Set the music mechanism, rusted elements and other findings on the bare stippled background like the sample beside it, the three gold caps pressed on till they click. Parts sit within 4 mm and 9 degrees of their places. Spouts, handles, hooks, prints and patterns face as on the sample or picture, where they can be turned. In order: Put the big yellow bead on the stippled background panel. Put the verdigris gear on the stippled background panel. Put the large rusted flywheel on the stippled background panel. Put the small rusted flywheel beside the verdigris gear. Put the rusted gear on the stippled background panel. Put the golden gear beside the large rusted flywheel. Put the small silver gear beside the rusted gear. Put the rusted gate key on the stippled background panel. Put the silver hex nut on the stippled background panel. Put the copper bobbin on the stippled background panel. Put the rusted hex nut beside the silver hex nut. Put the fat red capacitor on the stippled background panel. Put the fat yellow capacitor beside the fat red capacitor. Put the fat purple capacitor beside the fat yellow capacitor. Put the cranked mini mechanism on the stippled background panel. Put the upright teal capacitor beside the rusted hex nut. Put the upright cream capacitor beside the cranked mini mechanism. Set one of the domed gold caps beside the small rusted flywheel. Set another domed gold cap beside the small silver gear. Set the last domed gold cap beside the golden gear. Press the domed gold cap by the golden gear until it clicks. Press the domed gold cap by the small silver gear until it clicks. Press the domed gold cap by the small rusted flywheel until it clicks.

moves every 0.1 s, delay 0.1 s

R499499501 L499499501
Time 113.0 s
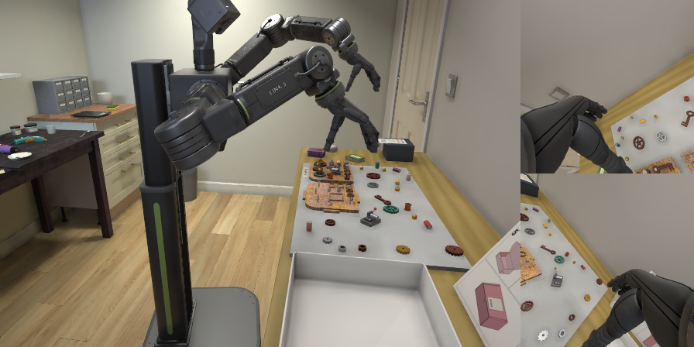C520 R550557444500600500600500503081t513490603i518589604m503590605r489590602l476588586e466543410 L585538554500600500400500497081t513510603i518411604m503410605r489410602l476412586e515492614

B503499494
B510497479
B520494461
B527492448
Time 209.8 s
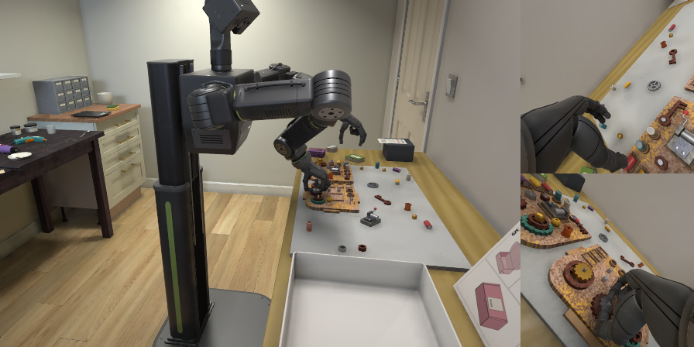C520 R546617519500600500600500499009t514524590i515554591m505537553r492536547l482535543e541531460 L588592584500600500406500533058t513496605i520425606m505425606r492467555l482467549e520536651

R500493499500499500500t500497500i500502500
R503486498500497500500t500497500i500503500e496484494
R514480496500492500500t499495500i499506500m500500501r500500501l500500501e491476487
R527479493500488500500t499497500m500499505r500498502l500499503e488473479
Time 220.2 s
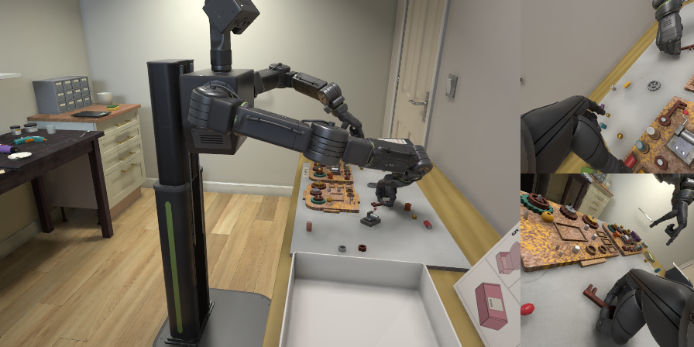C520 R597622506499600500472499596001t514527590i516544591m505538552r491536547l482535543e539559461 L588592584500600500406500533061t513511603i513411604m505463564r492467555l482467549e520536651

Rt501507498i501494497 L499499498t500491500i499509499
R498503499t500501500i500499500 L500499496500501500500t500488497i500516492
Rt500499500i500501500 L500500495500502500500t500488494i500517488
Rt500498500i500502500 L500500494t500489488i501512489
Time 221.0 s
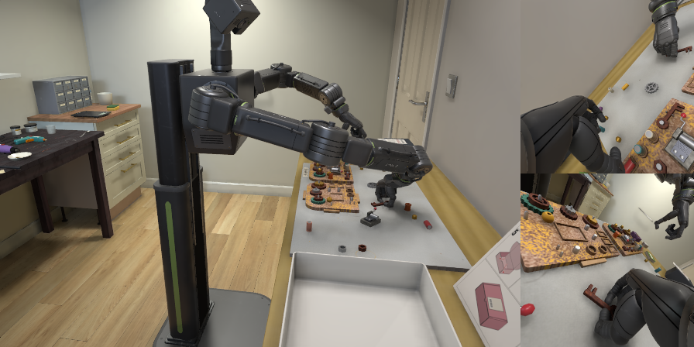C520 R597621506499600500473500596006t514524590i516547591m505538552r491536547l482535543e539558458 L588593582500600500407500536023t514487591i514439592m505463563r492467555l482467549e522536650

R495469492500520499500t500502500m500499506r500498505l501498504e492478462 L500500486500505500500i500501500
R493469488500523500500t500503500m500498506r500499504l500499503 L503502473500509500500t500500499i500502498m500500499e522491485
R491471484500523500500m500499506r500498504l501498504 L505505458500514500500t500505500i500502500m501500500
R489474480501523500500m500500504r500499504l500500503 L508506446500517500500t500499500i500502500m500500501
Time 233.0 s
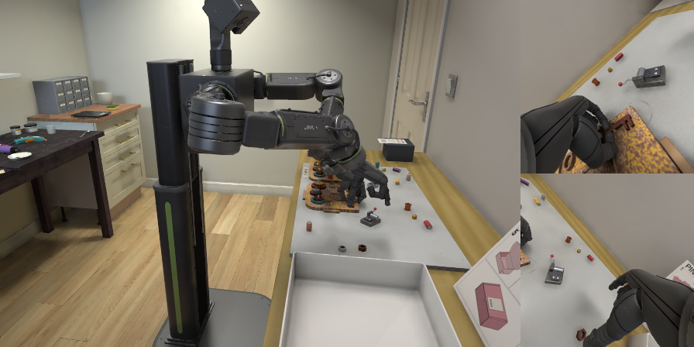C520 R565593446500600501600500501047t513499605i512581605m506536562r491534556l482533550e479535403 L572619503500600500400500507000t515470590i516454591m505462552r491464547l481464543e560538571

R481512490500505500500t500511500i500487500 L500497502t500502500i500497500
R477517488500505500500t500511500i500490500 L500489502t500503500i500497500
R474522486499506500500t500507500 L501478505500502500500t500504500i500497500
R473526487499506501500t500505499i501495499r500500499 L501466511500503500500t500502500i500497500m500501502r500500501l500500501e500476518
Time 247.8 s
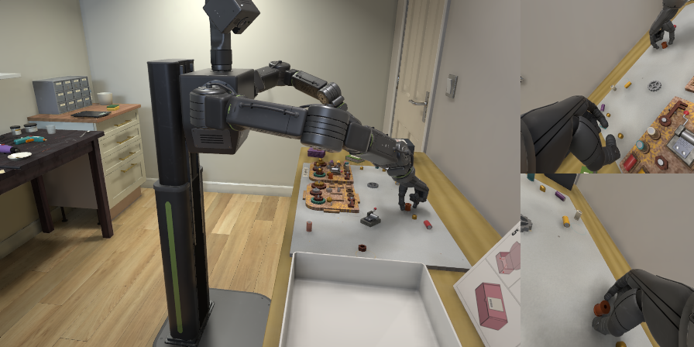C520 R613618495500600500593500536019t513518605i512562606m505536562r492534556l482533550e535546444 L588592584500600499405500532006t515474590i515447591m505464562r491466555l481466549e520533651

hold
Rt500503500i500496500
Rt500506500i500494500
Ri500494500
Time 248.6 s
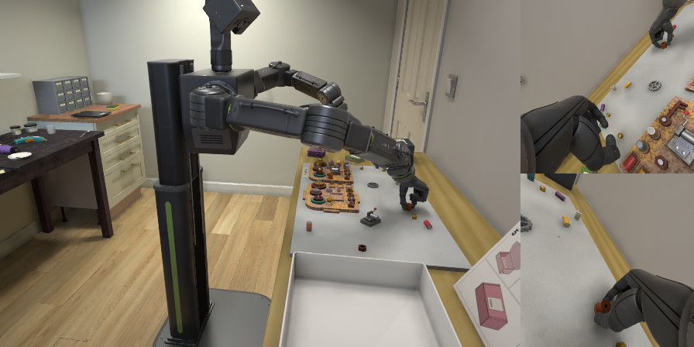C520 R613618496500600500593500536007t513525605i513552606m505536562r492534556l482533550e535546444 L588592584500600499405500532006t515474590i515447591m505464562r491466555l481466549e520534651

Rt500506498i500493498r500500499l500500499
Rt501511496i502489496m500500498r500500498l500500498
Rt501514496i502488496r500500497
R499498499t501513496m501500497l501500498
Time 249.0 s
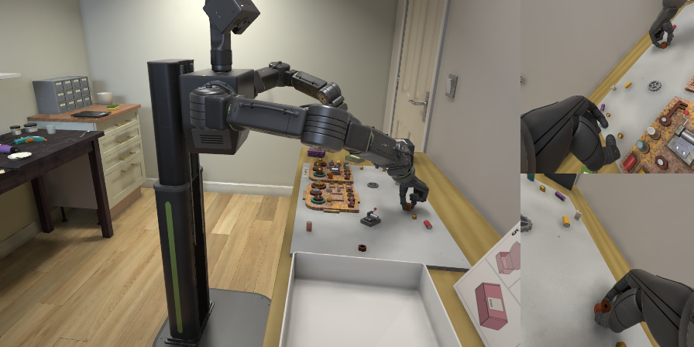C520 R613618496500600500593500536005t513526604i513551606m505537561r492534554l482533549e535546444 L588592584500600499405500532006t515474590i515447591m505464562r491466555l481466549e520534651

R498493499i502488496m501500497r500500498l501500498
R497487499500499500500r500500498
R490480500500497500500m500500497r500500498l500500498
R480475500500495500500
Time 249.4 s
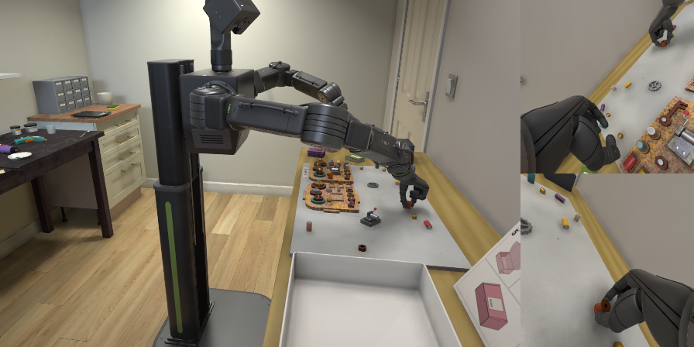C520 R612615496500600500593500537005t513526604i514551606m506537558r492533551l483533546e535544443 L588592584500600499405500532006t515474590i515447591m505464562r491466555l481466549e519534651

R465474500500493500500m500500497r500500498l500500498
R452476500501492500500e480480469
R441480500501492501500m500500498r500500498l500501498e476483466
R435484500500492501500e474486467
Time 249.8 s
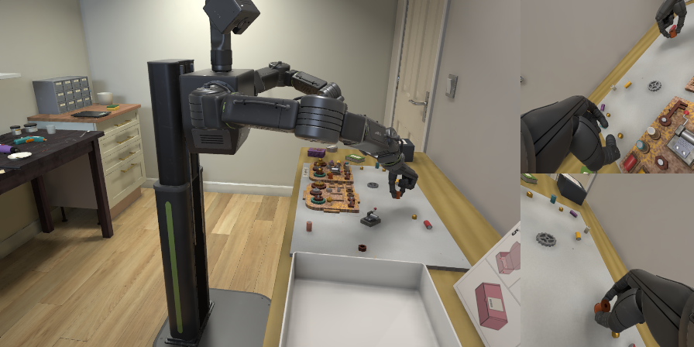C520 R598607496501600500590499544005t513526604i514551606m506537555r492533549l482533544e528538433 L588592584500600499405500532006t515474590i515447591m505464562r491466555l481466549e519534651

R431490501500492501500e473491469
R430494501500492501500m500501499r500501499l500501499
R430498501500492501500
R433503500500492501500
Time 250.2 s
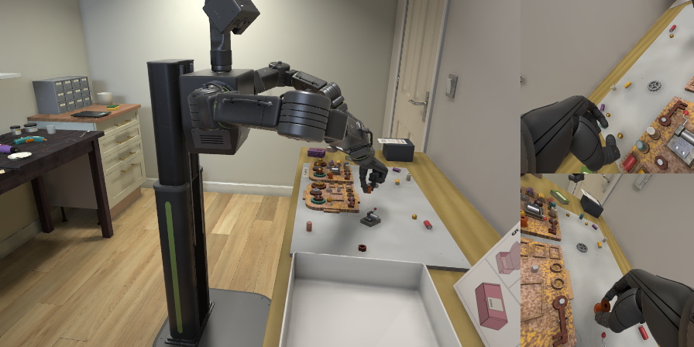C520 R576604496501600500585499552006t513526604i514551606m506537553r492534548l482535543e518536422 L588592584500600499405500532006t515474590i515447591m505464562r491466555l481466549e520534651

R440508500500492501500
R449511501500493501500t502512497m500500499r499501499e482509485
R463514500500493501500e488509491
R475516500500494501500e494508496
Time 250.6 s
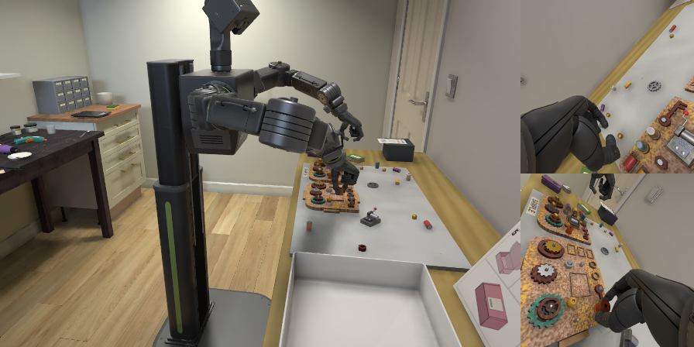C520 R558607497501600500581499559006t514526604i514551606m506538553r491535547l482535543e511539416 L588592584500600499405500532006t515474590i515447591m505464562r491466555l481466549e520534651

R487512500
hold
hold
hold
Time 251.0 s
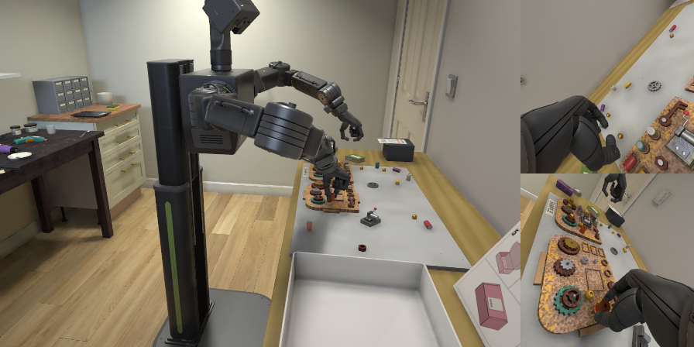C520 R555610497500600500578500562006t514526605i514551606m506538552r491535547l482535543e511541416 L588592584500600500405500532006t515474590i515447591m505464562r491466555l481466549e520534651

hold
hold
R499500500
R499500501
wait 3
R500501499
R500502498
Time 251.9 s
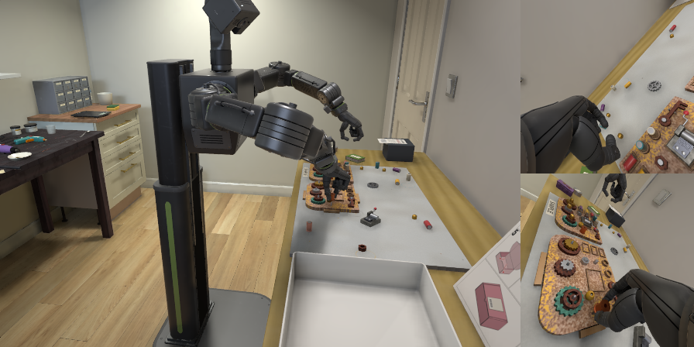C520 R555610497500600500578500562006t514526605i514551606m506538552r491535547l482535543e511541416 L588592584500600500405500532006t515474590i515447591m505464562r491466555l481466549e520534651

R500503498
R499504499
R499504500
R499504500
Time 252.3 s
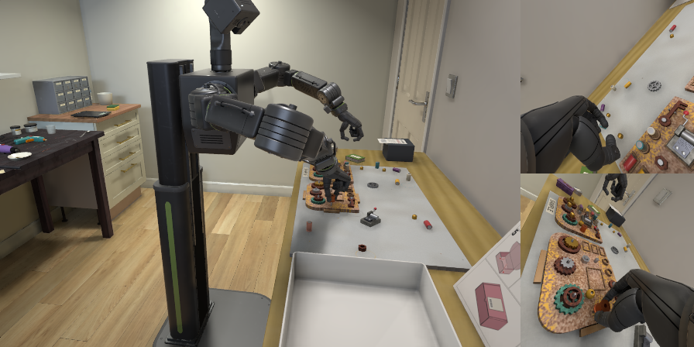C520 R555612497500600500578500562006t514526605i514551606m506538552r491535547l482535543e511542416 L588592584500600500405500532006t515474590i515447591m505464562r491466555l481466549e520534651

R499506500
R499508500
R499509500
R499508500
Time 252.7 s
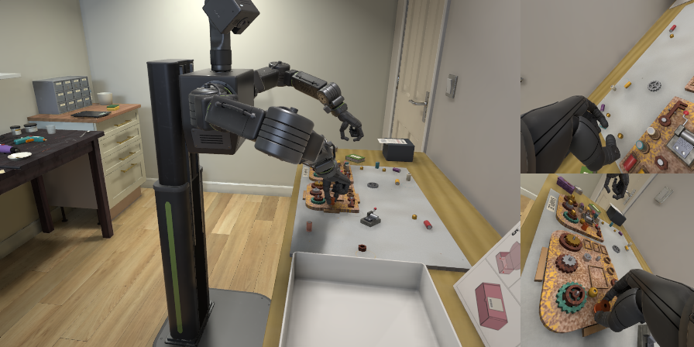C520 R555614497500600500578500562006t514526605i514551606m506538552r491535547l482535543e511544416 L588592584500600500405500532006t515474590i515447591m505464562r491466555l481466549e520534651

R500505500
R499503500
hold
hold
Rt501509497i500491497r500501500
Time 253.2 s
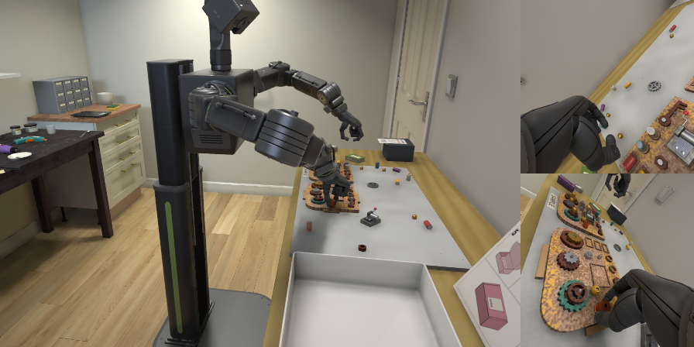C520 R555615497500600500578500562006t514526605i514551606m506538552r491535547l482535543e511544416 L588592584500600500405500532006t515474590i515447591m505464562r491466555l481466549e520534651

R499502500t500503499i500497499
Rt500499500i500501500r500499500
R499501499t500499500i501502500r500499500
R499494499t500499500i500503500
R499486498500501500500t500498500i500503500
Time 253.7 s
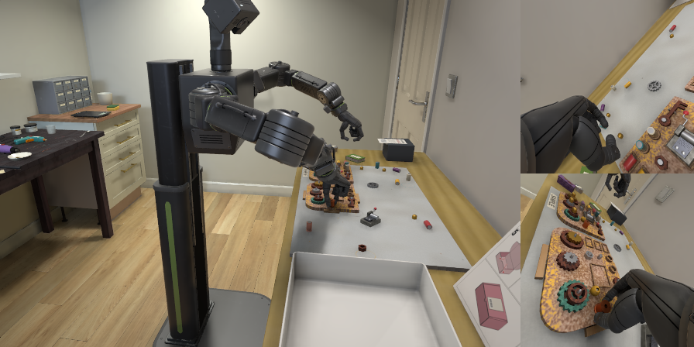C520 R555616497500600500578500562008t514524605i514551605m506538552r491534547l482535543e511545416 L588592584500600499405500532006t515474590i515447591m505464562r491466555l481466549e520534651

R500479494500507500500t500495500i500506500m500500502r500500501l500500501
R500478486500514500500t500494500i500507500m500499505r500500503l501498502
R502481473500520500500i499506500m500498506l500498504e481493486
R504486460500522500500t499498500m500499506r500499505l500499503e472494484
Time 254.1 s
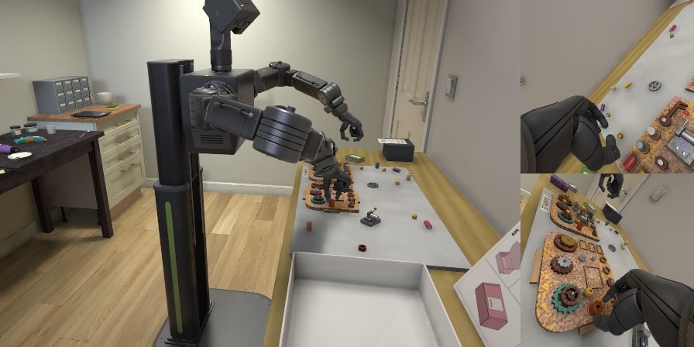C520 R555610495500600500582500557015t513520605i514558605m506537555r491534548l482534544e509542415 L588592584500600499405500532006t515474590i515447591m505464562r491466555l481466549e520534651

R506491448500522500500m499500505e464495481
R507496441500522500500r500500504l501500501e459499479
R507499437500521500500l501500501e457501481
R507501436500520500500l500500501e459502484
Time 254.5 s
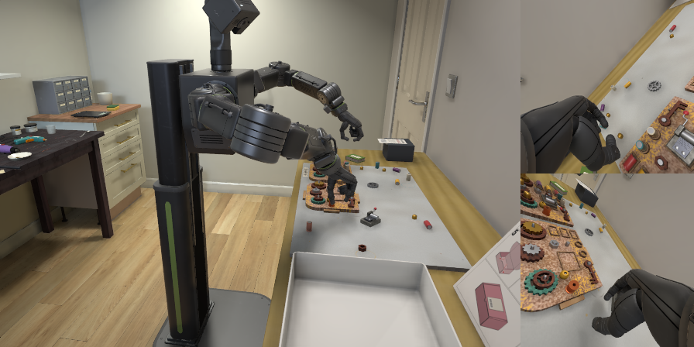C520 R557607477500600501595500531019t513517605i513561605m505536561r492534554l482533547e494541407 L588592584500600499405500532006t515474590i515447591m505464562r491466555l481466549e520534651

R507504435500520500500r500500501l500500501e463502487
R507506436499520500500l500500501e468502491
R507508439499521500500l500500501
R506509444499521500500m500500501l500500501
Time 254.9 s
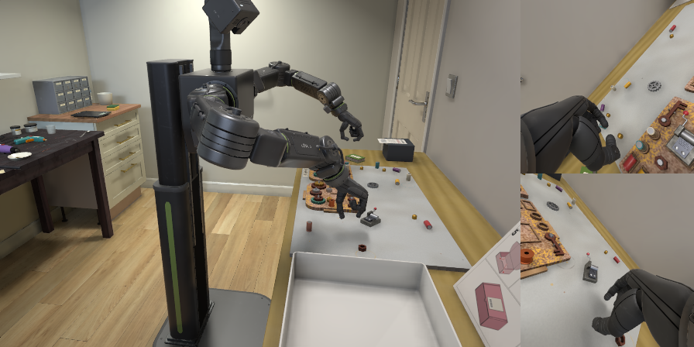C520 R560608455500600501600500507019t513517605i513561605m505536562r492534555l482533548e482542404 L588592584500600499405500532006t515474590i515447591m505464562r491466555l481466549e520534651

R505509453499522500500l500500501
R503509464499520500500
R502506479499514499500l501500501
R501503490
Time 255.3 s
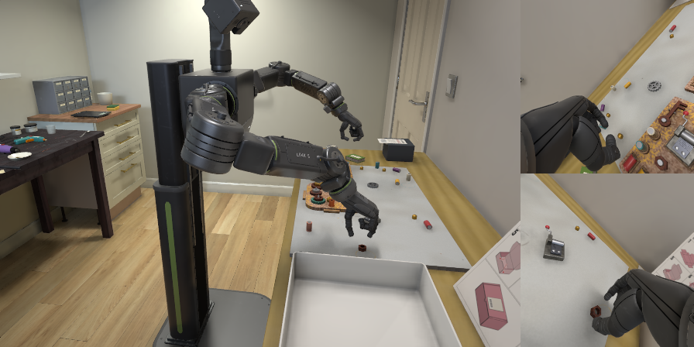C520 R561611440500600501599500485019t513517605i513561605m505536562r492534555l482533549e478543403 L588592584500600500405500532006t515474590i515447591m505464562r491466555l481466549e520534651

hold
R499499500500501500500
hold
hold
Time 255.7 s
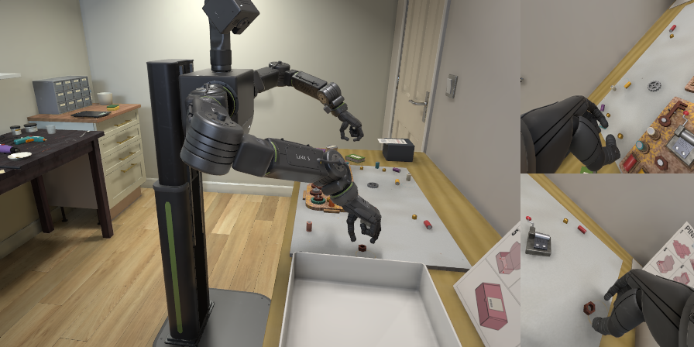C520 R562612438500600500598500479019t513517605i513561605m505536562r492534555l482533550e478543403 L588592584500600500405500532006t515474590i515447591m505464562r491466555l481466549e520534651

R501502504500499500500
R502506506500498500500
R503510507500497500500
R502513505500497500500
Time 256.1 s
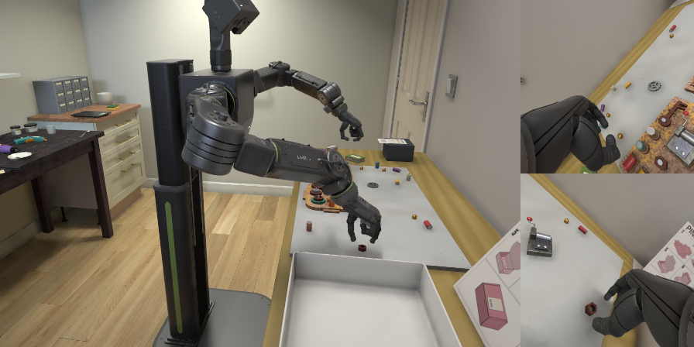C520 R562613439500600500598500480019t513517605i513561605m505536562r492534555l482533550e480543403 L588592584500600500405500532006t515474590i515447591m505464562r491466555l481466549e520534651

R501513503
R500512502
R499509501
R499507500
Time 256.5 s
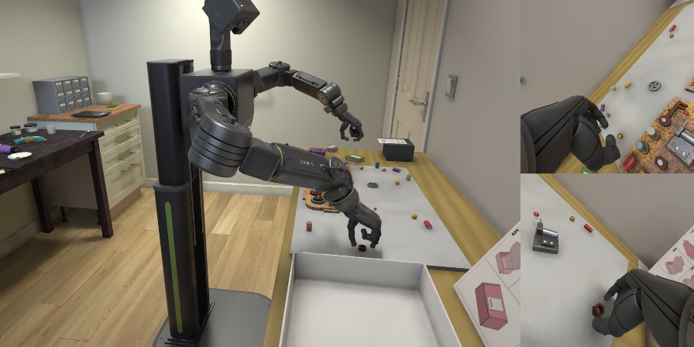C520 R563617440500600500598500482019t513517605i513561605m505536562r492534555l482533550e482545404 L588592584500600500405500532006t515474590i515447591m505464562r491466555l481466549e520534651

hold
hold
hold
Rt500501500
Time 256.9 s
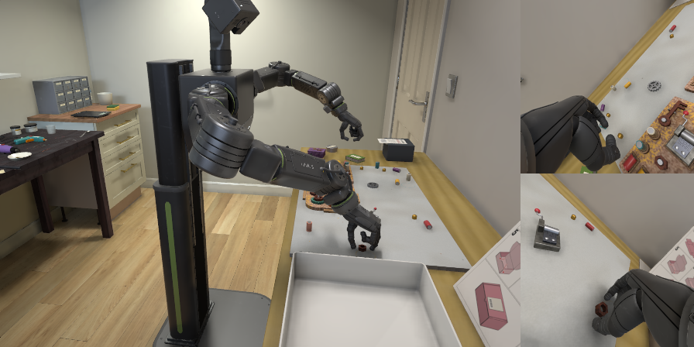C520 R563618440500600500598500482019t513517605i513561605m505536562r492534555l482533550e482545404 L588592584500600500405500532006t515474590i515447591m505464562r491466555l481466549e520534651

Ri500499500
Rt500504500i500497500
Rt500506500i500495500
hold
Rt500507500i500494500
Rt500508499i500494500
Rt500508499i500494500
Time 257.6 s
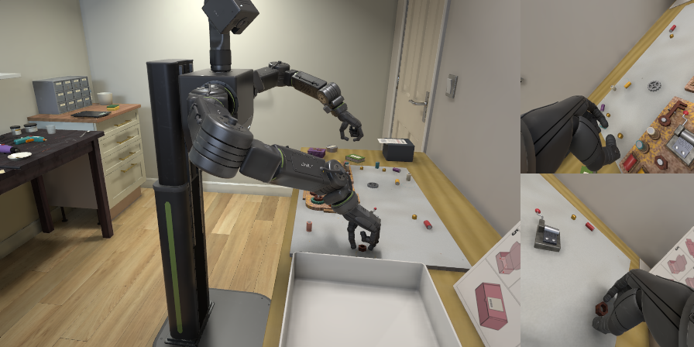C520 R563618440500600501598500482016t512518605i513557606m505536562r492534555l482533550e482545404 L588592584500600499405500532006t515474590i515447591m505464562r491466555l481466549e520534651

Rt500509499i500493500
Rt500505500i501493500
Rt500501500i500496499
Rt501506498i501492497m500500499r500500499l500500499
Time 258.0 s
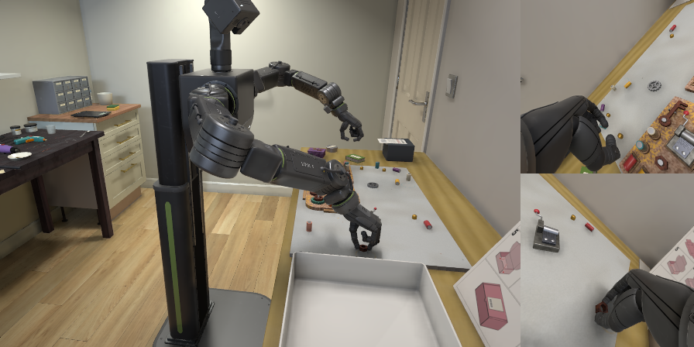C520 R563618440500600500598500482007t512525605i513553607m505536562r492534555l482533550e482545404 L588592584500600500405500532006t515474590i515447591m505464562r491466555l481466549e520534651

Rt501511496i502488495m500500497r500500497l500500498
R498502500t501512496i502486495
R498501500i502485495m500500497l501500498
R497496500500501501500m500500497r500500498l501500498
